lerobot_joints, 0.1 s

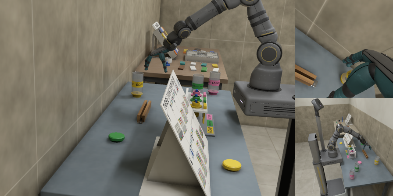R joints 17 20 15 108 -40 21 48, 549 -45 183, -1 1 -100, 95 -32 -1, 81, tips 13 -8 104, 20 86 105, 5 87 106. Torso joints 579. Base. Camera 531 1601 539, 3 -96 -29, -100 -5 6
{"j1.pos": 17.1, "j2.pos": 20.3, "j3.pos": 15.3, "j4.pos": 108.0, "j5.pos": -40.3, "j6.pos": 20.9, "j7.pos": 48.3, "grip.pos": 100, "thumb_x.pos": 12.7, "thumb_y.pos": -8.1, "thumb_z.pos": 104.0, "index_x.pos": 20.0, "index_y.pos": 86.4, "index_z.pos": 105.3, "middle_x.pos": 5.2, "middle_y.pos": 87.3, "middle_z.pos": 105.5, "t1.pos": 578.6, "forward.pos": 0.0, "left.pos": 0.0, "turn_left.pos": 0.0}

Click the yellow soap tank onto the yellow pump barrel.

{"j1.pos": 24.2, "j2.pos": 29.0, "j3.pos": 16.8, "j4.pos": 95.7, "j5.pos": -36.4, "j6.pos": 23.2, "j7.pos": 39.2, "grip.pos": 100, "thumb_x.pos": 12.5, "thumb_y.pos": -7.5, "thumb_z.pos": 104.2, "index_x.pos": 20.0, "index_y.pos": 86.5, "index_z.pos": 105.5, "middle_x.pos": 5.2, "middle_y.pos": 87.1, "middle_z.pos": 105.6, "t1.pos": 578.6, "forward.pos": 0.0, "left.pos": 0.0, "turn_left.pos": 0.0}
